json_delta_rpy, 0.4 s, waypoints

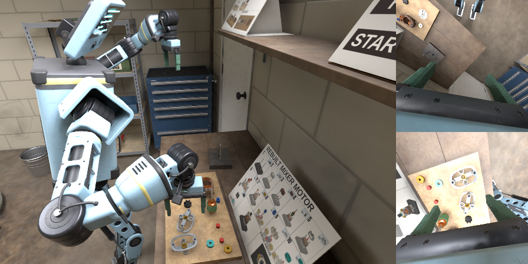R 177 -535 977, 0 0 -100, -88 47 0, 100. L 432 11 1317, 0 0 -100, 0 100 0, 110. Base. Camera -54 -992 1547, 46 74 -48, 84 -54 -2

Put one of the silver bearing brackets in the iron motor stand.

{"right": {"position": {"x": -28.5, "y": -27.6, "z": -72.0}, "rotation": {"roll": -0.1, "pitch": -0.2, "yaw": 9.2}}, "left": {"position": {"x": 0.1, "y": 0.1, "z": 0.2}}}
